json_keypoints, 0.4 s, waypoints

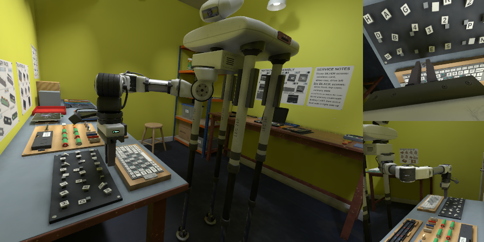R 690 108 46, 0 0 -100, 3 -100 0, 14. Base. Camera 803 602 284, -59 -78 -21, -81 59 8
{"arm": {"points": [689.3, 108.5, 166.2, 689.1, 125.2, 46.1, 690.2, 91.6, 46.2]}, "base": [0.0, 0.0, 0.000]}

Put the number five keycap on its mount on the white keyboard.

{"arm": {"points": [631.8, 92.3, 156.5, 632.3, 106.7, 36.5, 632.4, 77.3, 36.5]}, "base": [-0.1, -0.1, 0.000]}
